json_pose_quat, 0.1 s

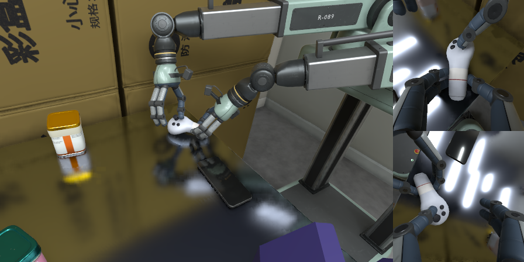R 629 -290 77, 8 43 -90, 87 42 27, 80, tips 0 -49 146, 12 48 147, -12 48 147. L 545 -269 28, 47 -39 -79, -64 -77 0, 28, tips 0 22 145, 12 -23 147, -12 -22 146. Camera 885 238 466, -44 -67 -59, -86 50 8
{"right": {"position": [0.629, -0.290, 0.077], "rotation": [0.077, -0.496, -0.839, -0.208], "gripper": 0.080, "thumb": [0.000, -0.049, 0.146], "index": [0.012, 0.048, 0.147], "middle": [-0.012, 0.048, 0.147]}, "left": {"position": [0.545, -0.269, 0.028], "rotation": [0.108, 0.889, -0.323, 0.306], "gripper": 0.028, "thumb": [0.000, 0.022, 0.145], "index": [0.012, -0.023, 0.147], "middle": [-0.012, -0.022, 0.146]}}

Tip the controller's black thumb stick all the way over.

{"right": {"position": [0.634, -0.296, 0.072], "rotation": [0.077, -0.497, -0.839, -0.208], "thumb": [0.000, -0.050, 0.145]}, "left": {"position": [0.544, -0.268, 0.027], "gripper": 0.013, "thumb": [0.000, -0.007, 0.131], "index": [0.012, 0.001, 0.138], "middle": [-0.012, 0.002, 0.137]}}
